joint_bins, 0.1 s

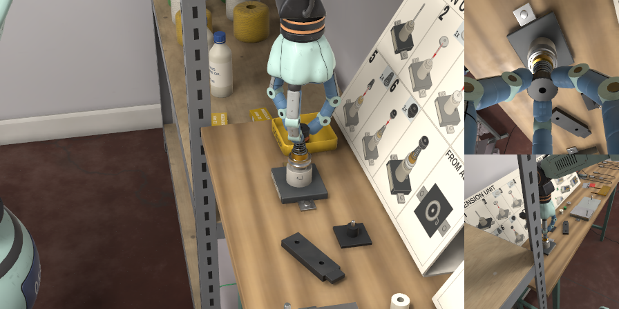R joints 5 11 97 1 60 51, 457 -42 106, 0 0 -100, 55 -83 0, 20, tips 0 -17 146, 17 9 146, -15 10 146. Torso joints 157. Camera 222 -965 703, 12 82 -56, 99 -16 -3

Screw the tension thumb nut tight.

128 128 128 128 128 135 10 128 128 128 128 128 128 128 128 128 128
